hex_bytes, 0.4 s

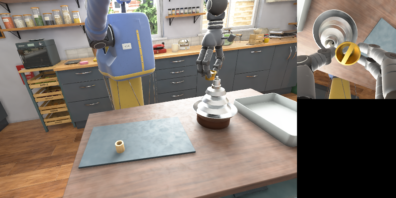R 267 211 699, -2 100 -5, -82 -4 -57, 43, tips 0 -32 176, 15 33 178, -15 34 178. Base. Camera 1275, -3 42 91, 100 8 0

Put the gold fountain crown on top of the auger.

8425F08237F67F3825D13800800800800800800800800800800800800
